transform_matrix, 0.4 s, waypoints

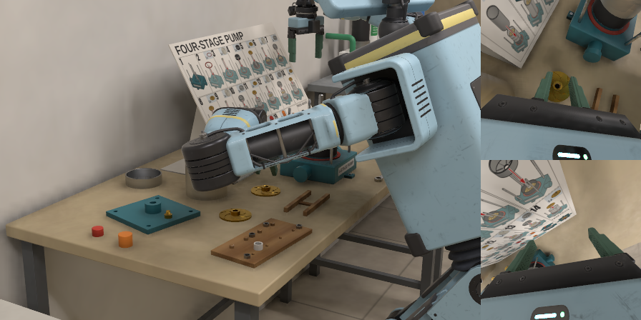R 554 -476 262, -1 0 -100, -35 -94 0, 101. L 420 33 59, 12 -65 -75, -98 -19 1, 33. Base. Camera -400 1586 638, 48 -83 -30, -87 -50 0
right matrix: 0.938 -0.346 -0.007 0.554 -0.346 -0.938 -0.002 -0.476 -0.006 0.004 -1.000 0.262; gripper: 0.101
left matrix: 0.150 -0.981 0.125 0.420 -0.732 -0.195 -0.653 0.033 0.664 0.007 -0.747 0.059; gripper: 0.033
base: 0.000 0.000 0.000

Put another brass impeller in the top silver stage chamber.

right matrix: 0.938 -0.346 -0.008 0.554 -0.346 -0.938 -0.002 -0.476 -0.006 0.005 -1.000 0.262
left matrix: 0.150 -0.981 0.120 0.420 -0.737 -0.192 -0.648 0.033 0.659 0.009 -0.752 0.023
base: 0.000 0.001 0.001
